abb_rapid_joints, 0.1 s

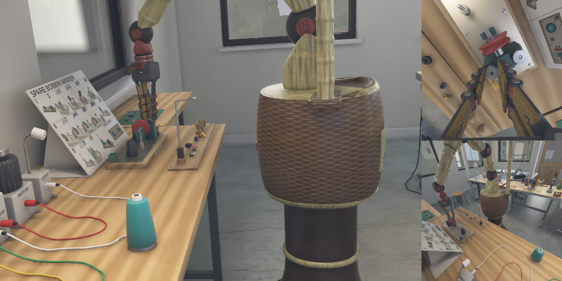R joints 0 16 36 92 -1 36 110, 578 -3 111, 0 -1 -100, 94 -33 0, 22. Torso joints 249. Base. Camera -76 1525 471, 27 -92 -28, -96 -26 -7
MoveAbsJ [0.2,16.4,35.6,91.8,-0.5,36.0,109.7], vmax, fine, tool0;
g_MoveTo 22.2;
Set_torso [249.5];
Set_base [0.0,0.0,0.0];

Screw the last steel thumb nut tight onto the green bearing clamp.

MoveAbsJ [0.0,16.3,35.7,91.8,-1.3,36.1,135.0], vmax, fine, tool0;
g_MoveTo 14.3;
Set_base [0.1,-0.2,0.0];
